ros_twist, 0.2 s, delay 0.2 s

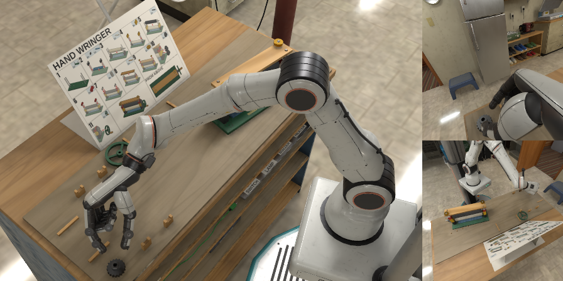R 613 313 80, -36 61 -71, 86 50 0, 17, tips 21 40 177, 22 94 178, 9 62 104, -14 58 91, -30 56 84. Camera 212 754 1172, 20 -59 -78, -94 -33 1

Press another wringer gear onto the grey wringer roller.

twist: {linear: {x: -0.024, y: 0.060, z: -0.060}, angular: {x: 0.00, y: 0.00, z: 0.00}}
gripper: {position: 0.017}
thumb: {thumb_x: 0.000, thumb_y: 0.000, thumb_z: 0.000}
index: {index_x: 0.000, index_y: 0.000, index_z: 0.000}
middle: {middle_x: 0.000, middle_y: 0.000, middle_z: 0.000}
ring: {ring_x: 0.000, ring_y: 0.000, ring_z: 0.000}
little: {little_x: 0.000, little_y: 0.000, little_z: 0.000}
